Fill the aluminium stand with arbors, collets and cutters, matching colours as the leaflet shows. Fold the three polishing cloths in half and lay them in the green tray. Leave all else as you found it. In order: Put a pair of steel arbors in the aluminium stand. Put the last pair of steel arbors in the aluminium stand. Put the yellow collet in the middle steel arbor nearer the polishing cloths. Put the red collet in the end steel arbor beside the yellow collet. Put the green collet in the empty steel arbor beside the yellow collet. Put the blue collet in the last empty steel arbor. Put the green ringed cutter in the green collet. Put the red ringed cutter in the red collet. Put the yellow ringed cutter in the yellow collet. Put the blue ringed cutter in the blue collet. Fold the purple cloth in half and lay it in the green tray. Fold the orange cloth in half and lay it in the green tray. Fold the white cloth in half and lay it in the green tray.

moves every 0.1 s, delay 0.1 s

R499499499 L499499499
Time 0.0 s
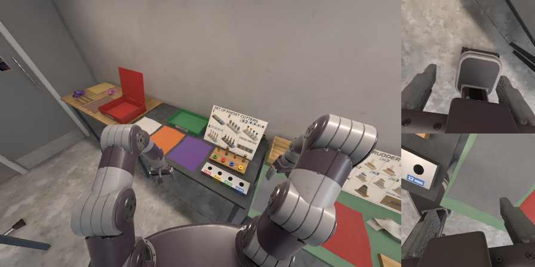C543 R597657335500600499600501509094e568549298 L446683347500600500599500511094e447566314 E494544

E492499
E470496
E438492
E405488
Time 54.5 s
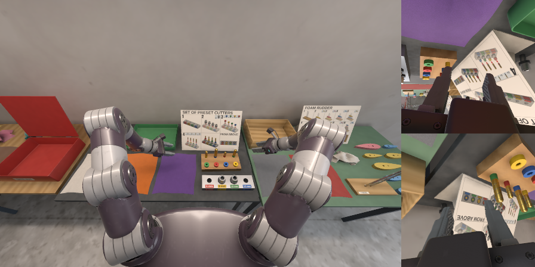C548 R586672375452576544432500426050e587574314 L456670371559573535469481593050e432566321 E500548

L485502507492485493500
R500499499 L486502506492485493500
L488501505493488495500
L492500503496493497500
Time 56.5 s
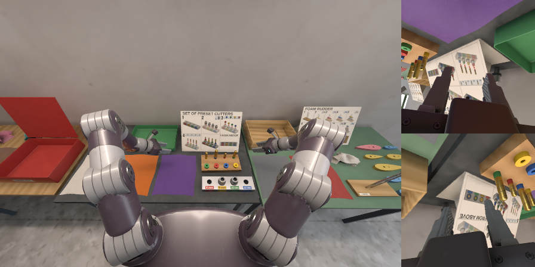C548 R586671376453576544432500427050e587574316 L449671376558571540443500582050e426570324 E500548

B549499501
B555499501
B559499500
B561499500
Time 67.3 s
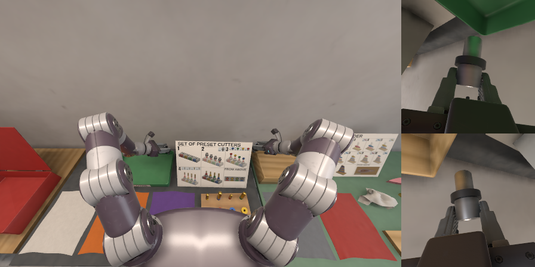C548 R586667376455567559420500440036e587571310 L448671376561563548437500578035e424573321 E500548

hold
B497500500
B489500500
R500497497501500500500 B477500500
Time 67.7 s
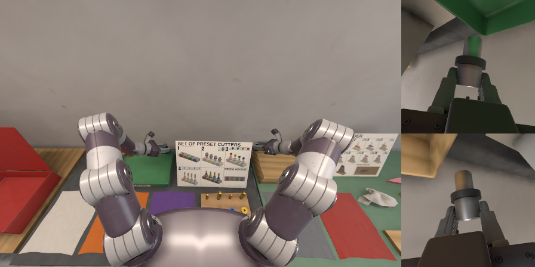C548 R586668375455567559420500440036e587571310 L448671375561563548437500578035e424572320 E500548

B464500500
B453501500
B445501500
B439501500
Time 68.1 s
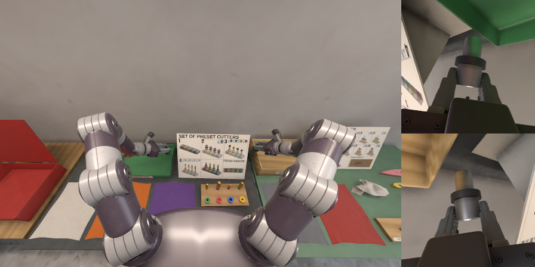C548 R586667374455567560420500440036e587571312 L448671375561563549437500578035e423572322 E500548

B435501500
B434501500
B436500499
B441500499
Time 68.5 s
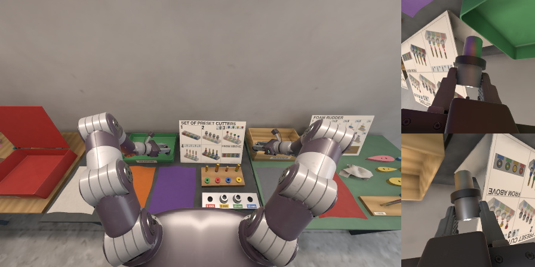C548 R586667375455567560420500440036e587571314 L448671376561563548437500578035e424572324 E500548

B448501500
B456501500
B467500500
R499499501 B478500500
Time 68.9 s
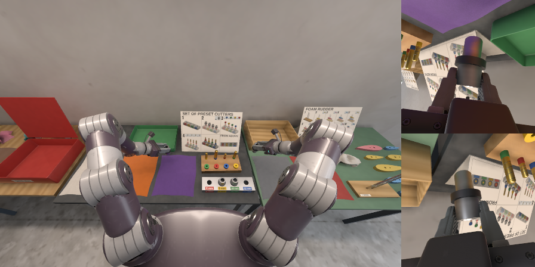C548 R586667376455567560420500440036e587571314 L448671377561563549437500578035e424573324 E500548

hold
hold
L499500502
hold
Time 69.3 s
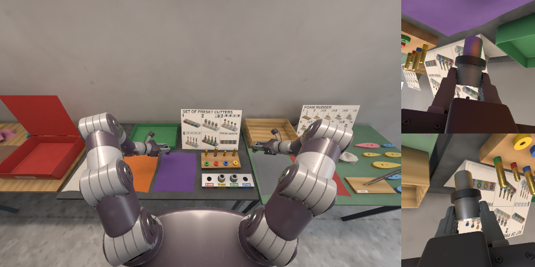C548 R586667376455567559420500440036e587571311 L448671376561563548437500578035e424573321 E500548

hold
hold
R499499490500499500500 L507499491500503500500
R499503483500497500500 L515501487500505500500
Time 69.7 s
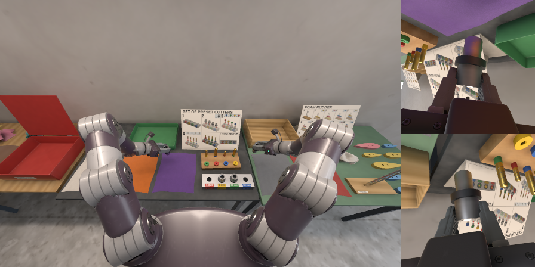C548 R586667375455567559420500440036e587571310 L448671376561563548438500578035e424572321 E500548

R499504476500496500500 L522502481500508500500
R498505470500495500500 L526503476500510500500
R498505468500495500500 L528503474500510499500
R498506467500495501500 L528503473500510499500
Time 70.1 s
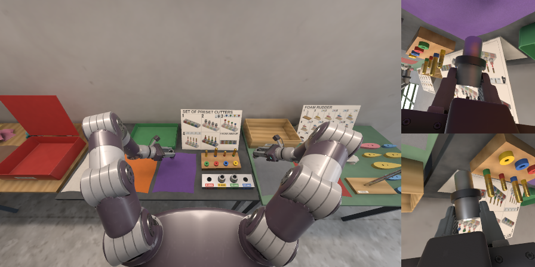C548 R585670365452567557424500435036e589571307 L458673367566563541448500585035e427572321 E500548

R498506467500494501500 L527502474500510500500
R498506468500494500500 L527502474500510500500
R498506468500495500500 L527503474500511499500
R498506468500495500500 L527503474500511499500
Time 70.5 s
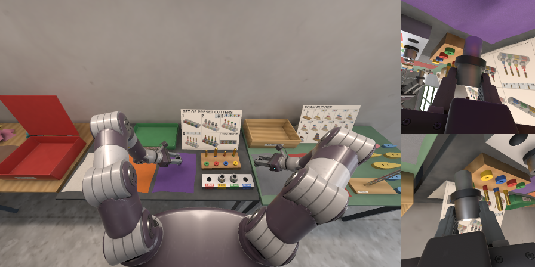C548 R584673351448567553429500430036e593571302 L470675356571563530461500592035e432572322 E500548

R497506468500495500500 L527502475500510500500
R497506468500495500500 L527503474500510500500
R497506467500495500500 L527503474500510499500
R498506467500494500500 L526503473500510499500
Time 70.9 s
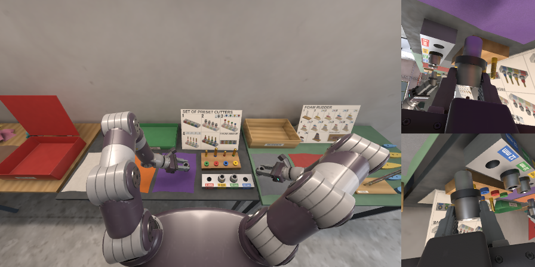C548 R583676338444567549434500425036e597572297 L482677346575563519475500597035e438572323 E500548

R498505468500494500500 L526502474500510500500
R497506469500495501500 L525502475500510500500
R497504475500496501500 L519501480500508499500
R498502483499497500500 L512500487500505499500
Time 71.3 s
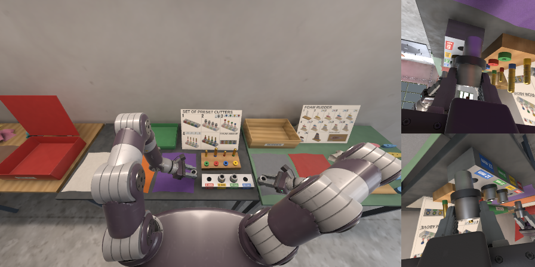C548 R583679326440566545440500420036e601574291 L493678335577564508490500599035e447574324 E500548

R498500491 L504500493
L500499497
hold
hold
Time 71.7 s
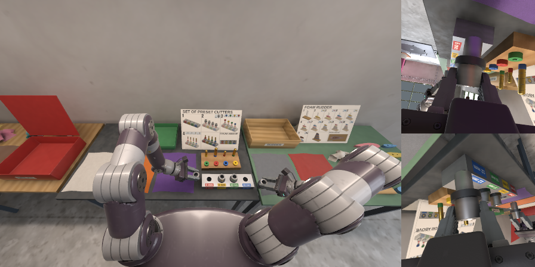C548 R582680323440567543441500419036e602574289 L495679333577563505493500600035e449574324 E500548

R495499502 L504499500
R491499506 L509499501
R487499509 L514499501
R484499510 L517499501
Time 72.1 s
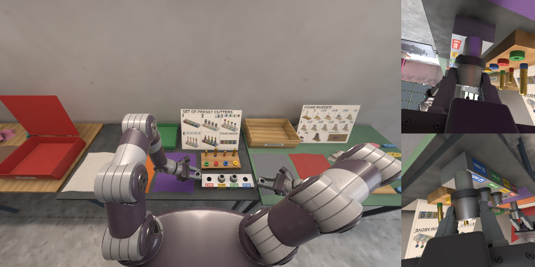C548 R580680325440567543441500419036e601574291 L498679334577563505493501600035e451575325 E500548

R482499511 L518499502
R482498512 L518499502
R482498512 L519499502
R483499511 L518499501
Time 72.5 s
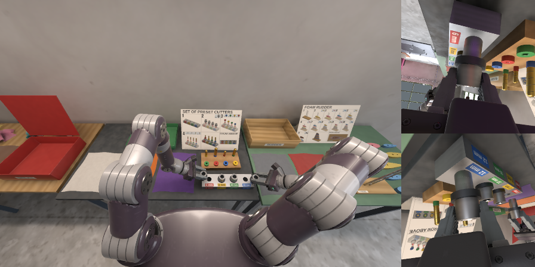C548 R573680330440567543441500419036e597574296 L507680335577563505493501600035e459575324 E500548

R484502510 L517502501
R486505509 L514505501
R489505506 L510506500
R494504503501500500500 L505505499
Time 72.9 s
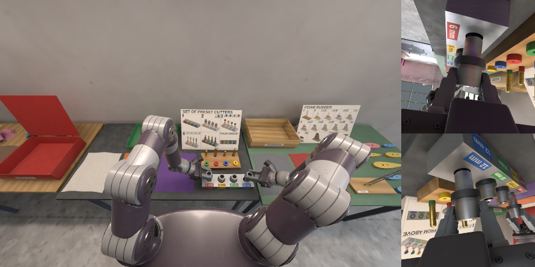C548 R567683335440567543441499419036e593575301 L514682335577563505493501600035e466577324 E500548

R497502500 L501502499
L499499498500501500500
hold
hold
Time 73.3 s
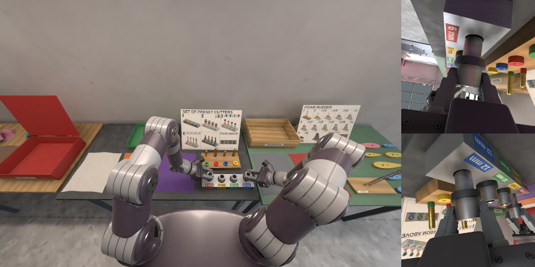C548 R566684336440567544441500419036e592577302 L515683335577563505493501600035e467579324 E500548

L499499499
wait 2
L499498499
R499500499
R499502499
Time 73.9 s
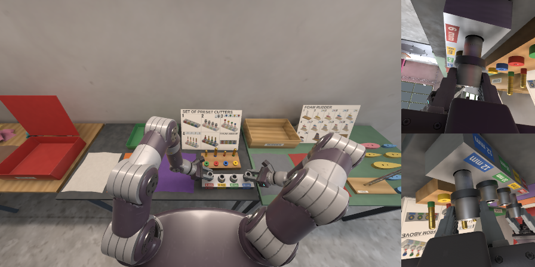C548 R566684336440567544441500419036e592577302 L515683335577563505493501600035e467579324 E500548

R500503499
R500504499
R499504499
R499504499
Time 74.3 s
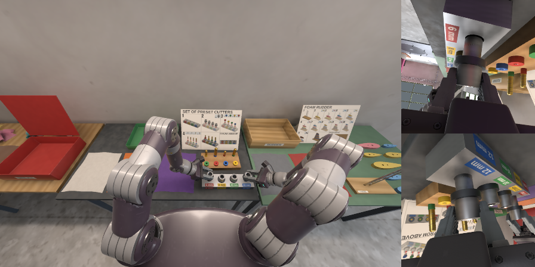C548 R566686336440567544441500419036e593579303 L515683335577563505493501600035e467579324 E500548

R499503498
R499503498
R499504499
R499504499
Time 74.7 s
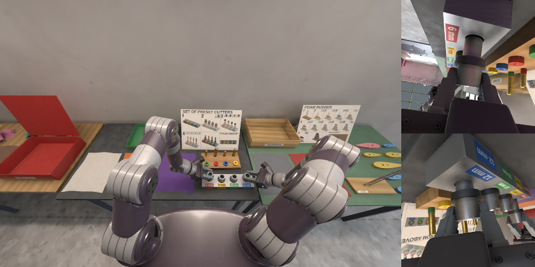C548 R566688336440567544441500419036e594581304 L515683335577563505493501600035e467579324 E500548

R500504499
R500504499
R499504498
R499503499
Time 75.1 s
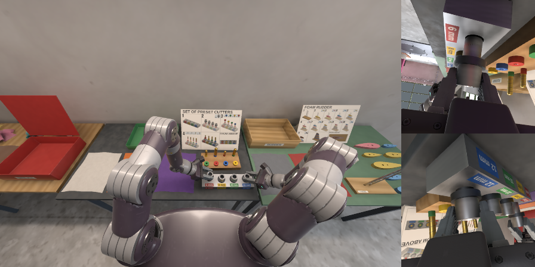C548 R566691336440567544441500419036e594584304 L515683335577563505493501600035e467579324 E500548

R499503499
R499504499
R499498499500500500500
hold
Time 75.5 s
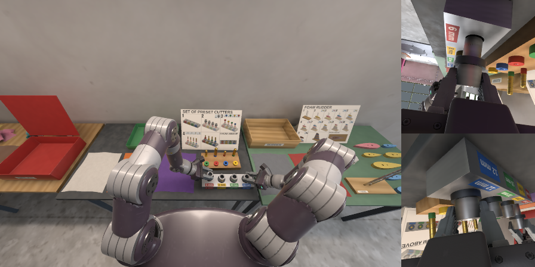C548 R566693336439566544442500419036e595586305 L515683336577563505493501600035e467579325 E500548

hold
R499498498
hold
hold
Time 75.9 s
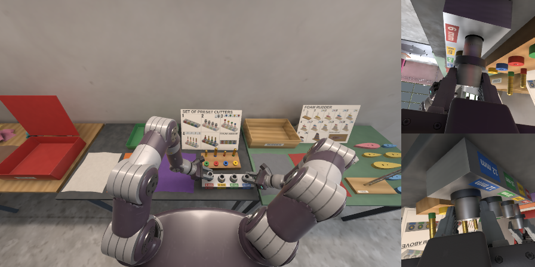C548 R566692336439566544442500419036e595585304 L515683336577563505493501600035e467579324 E500548

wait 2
L498499499
L498501499
L498503499
L499504499
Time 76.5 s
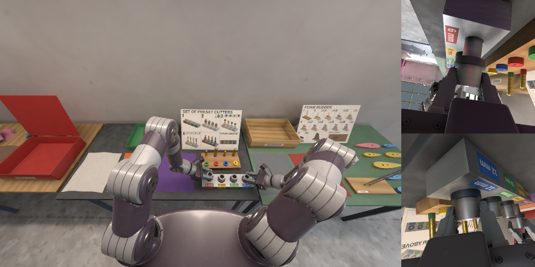C548 R566692336439566544441500419036e595585304 L515684336577563505493501600035e467579325 E500548

L499504499
L499504498
L499504498
L499504499
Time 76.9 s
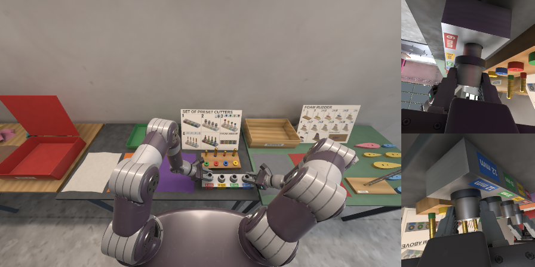C548 R566692336439566544441500419036e595585304 L515686335577563505493501600035e467582326 E500548

L499504499
L499504499
L499504498
L499504498
